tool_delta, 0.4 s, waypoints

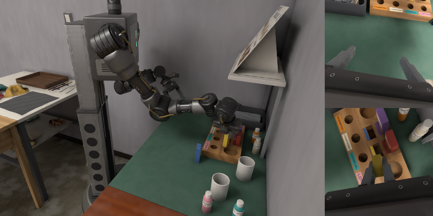R 318 565 841, 27 87 42, 84 0 -55, 18. L 103 545 1169, 55 75 -36, -54 0 -84, 110. Base. Camera 668, 1 45 89, 100 -1 0

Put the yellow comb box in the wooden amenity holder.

R534499526508501485496 L501500501500500500500 B500500501
